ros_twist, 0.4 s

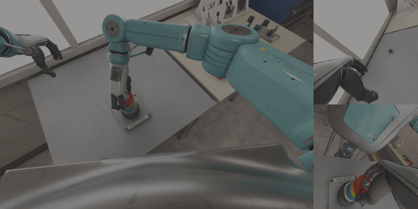R 374 85 925, 0 0 -100, -94 34 0, 51, tips 15 14 124, 21 80 125, 4 79 125. L 484 310 1006, 0 0 -100, -100 -1 0, 63, tips 15 -8 125, 21 -86 126, 4 -85 126. Base. Camera 125 -6 1357, 44 -4 -90, -9 -100 0

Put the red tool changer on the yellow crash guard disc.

right_twist: {linear: {x: 0.000, y: 0.000, z: 0.001}, angular: {x: 0.00, y: 0.00, z: 0.00}}
right_gripper: {position: 0.037}
right_thumb: {thumb_x: -0.009, thumb_y: -0.065, thumb_z: 0.013}
right_index: {index_x: 0.002, index_y: 0.041, index_z: 0.007}
right_middle: {middle_x: -0.002, middle_y: 0.017, middle_z: 0.005}
left_twist: {linear: {x: 0.053, y: -0.050, z: -0.035}, angular: {x: 0.00, y: 0.00, z: 0.00}}
left_gripper: {position: 0.047}
left_thumb: {thumb_x: 0.000, thumb_y: -0.025, thumb_z: 0.000}
left_index: {index_x: 0.000, index_y: 0.026, index_z: 0.000}
left_middle: {middle_x: 0.000, middle_y: 0.012, middle_z: 0.000}
cmd_vel: {linear: {x: 0.000, y: 0.000}, angular: {z: 0.000}}
